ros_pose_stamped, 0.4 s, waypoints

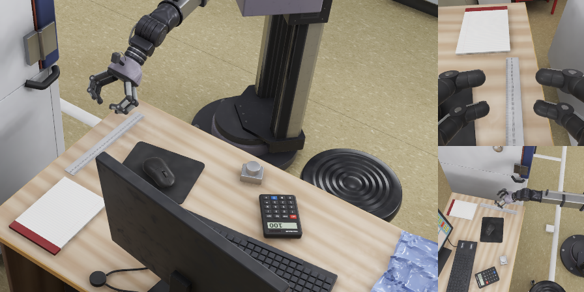R 659 680 140, 60 56 -57, 68 -73 0, 46, tips 18 -31 131, 18 31 130, -18 31 130, -18 -31 130. Camera 779 2150 1437, -21 -69 -70, -97 22 8
pose: {position: {x: 0.6594, y: 0.6796, z: 0.1403}, orientation: {x: -0.826, y: -0.322, z: -0.430, w: 0.170}}
gripper: {position: 0.0459}
thumb: {thumb_x: 0.0184, thumb_y: -0.0310, thumb_z: 0.1306}
index: {index_x: 0.0184, index_y: 0.0309, index_z: 0.1304}
middle: {middle_x: -0.0184, middle_y: 0.0309, middle_z: 0.1304}
ring: {ring_x: -0.0184, ring_y: -0.0309, ring_z: 0.1304}

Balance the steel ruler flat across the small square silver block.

pose: {position: {x: 0.6628, y: 0.6807, z: 0.0450}, orientation: {x: -0.830, y: -0.325, z: -0.422, w: 0.165}}
gripper: {position: 0.0463}
thumb: {thumb_x: 0.0184, thumb_y: -0.0311, thumb_z: 0.1305}
index: {index_x: 0.0184, index_y: 0.0309, index_z: 0.1299}
middle: {middle_x: -0.0184, middle_y: 0.0309, middle_z: 0.1299}
ring: {ring_x: -0.0184, ring_y: -0.0309, ring_z: 0.1299}
